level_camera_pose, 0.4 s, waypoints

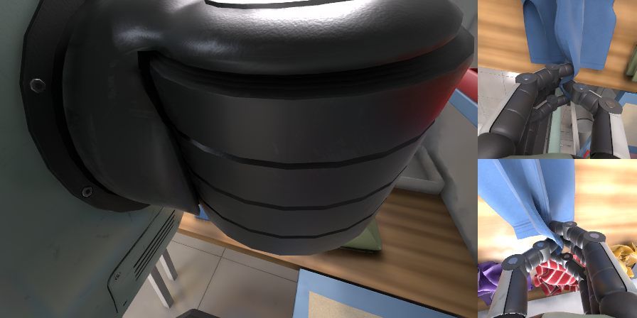R -32 391 679, -18 98 8, -94 -20 26, 0, tips 0 -8 143, 23 -2 145, 0 10 149, -23 -6 143. L -65 342 411, -6 100 0, 96 6 -27, 0, tips 0 16 142, 23 11 141, 0 -1 147, -23 14 139. Base. Camera 482, -3 58 82, 100 5 0
R492598420482598508406480526000t500500500i500500500m500500500r500500500 L484586353494600500596506473000t500500500i500500500m500500500r500500500 B500500500

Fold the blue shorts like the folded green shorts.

R497603418472595512408470525000t500510495i500496498m500483493r500501500 L493596350493600500596507473000t500481490i500504498m500518491r500500499
